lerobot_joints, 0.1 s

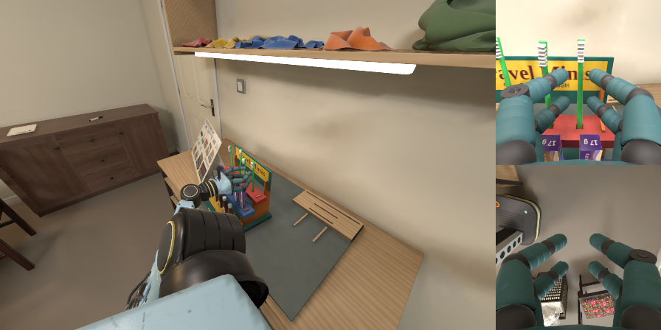R joints 21 115 -20 97 113 -89 72, 364 -527 361, 1 -2 -100, 28 -96 2, 24, tips 19 -20 131, 19 20 131, -19 20 131, -19 -20 131. L joints -30 4 75 109 112 -53 15, 264 615 264, 97 24 0, 24 -97 0, 21, tips 19 19 131, 19 -19 131, -19 -18 131, -19 18 130. Torso joints 754. Base. Head 70 34. Camera 81 82 693, 28 78 -56, 94 -34 0
{"right_j1.pos": 20.5, "right_j2.pos": 115.0, "right_j3.pos": -19.6, "right_j4.pos": 97.2, "right_j5.pos": 112.6, "right_j6.pos": -89.0, "right_j7.pos": 72.5, "right_grip.pos": 21, "right_thumb_x.pos": 18.7, "right_thumb_y.pos": -20.0, "right_thumb_z.pos": 130.7, "right_index_x.pos": 18.6, "right_index_y.pos": 20.1, "right_index_z.pos": 131.2, "right_middle_x.pos": -18.6, "right_middle_y.pos": 19.9, "right_middle_z.pos": 130.9, "right_ring_x.pos": -18.6, "right_ring_y.pos": -20.3, "right_ring_z.pos": 130.6, "left_j1.pos": -30.5, "left_j2.pos": 3.7, "left_j3.pos": 75.3, "left_j4.pos": 109.0, "left_j5.pos": 111.5, "left_j6.pos": -52.9, "left_j7.pos": 15.3, "left_grip.pos": 19, "left_thumb_x.pos": 18.7, "left_thumb_y.pos": 18.7, "left_thumb_z.pos": 130.8, "left_index_x.pos": 18.6, "left_index_y.pos": -18.8, "left_index_z.pos": 130.9, "left_middle_x.pos": -18.6, "left_middle_y.pos": -18.2, "left_middle_z.pos": 130.5, "left_ring_x.pos": -18.6, "left_ring_y.pos": 18.4, "left_ring_z.pos": 130.5, "t1.pos": 753.7, "forward.pos": 0.0, "left.pos": 0.0, "turn_left.pos": 0.0, "pan.pos": 70.2, "tilt.pos": 34.1}

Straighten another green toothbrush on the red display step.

{"right_j1.pos": 20.4, "right_j2.pos": 115.0, "right_j3.pos": -19.4, "right_j4.pos": 97.2, "right_j5.pos": 112.6, "right_j6.pos": -89.1, "right_j7.pos": 72.5, "right_grip.pos": 22, "right_thumb_x.pos": 18.7, "right_thumb_y.pos": -20.0, "right_thumb_z.pos": 130.6, "right_index_x.pos": 18.6, "right_index_y.pos": 20.2, "right_index_z.pos": 131.1, "right_middle_x.pos": -18.6, "right_middle_y.pos": 19.9, "right_middle_z.pos": 130.9, "right_ring_x.pos": -18.6, "right_ring_y.pos": -20.9, "right_ring_z.pos": 130.6, "left_j1.pos": -31.0, "left_j2.pos": 6.8, "left_j3.pos": 79.3, "left_j4.pos": 102.8, "left_j5.pos": 115.1, "left_j6.pos": -57.4, "left_j7.pos": 13.2, "left_grip.pos": 19, "left_thumb_x.pos": 18.8, "left_thumb_y.pos": 19.3, "left_thumb_z.pos": 130.8, "left_index_x.pos": 18.6, "left_index_y.pos": -19.2, "left_index_z.pos": 130.4, "left_middle_x.pos": -18.6, "left_middle_y.pos": -18.3, "left_middle_z.pos": 130.5, "left_ring_x.pos": -18.6, "left_ring_y.pos": 18.4, "left_ring_z.pos": 130.4, "t1.pos": 753.6, "forward.pos": 0.0, "left.pos": 0.0, "turn_left.pos": 0.0, "pan.pos": 70.1, "tilt.pos": 34.1}
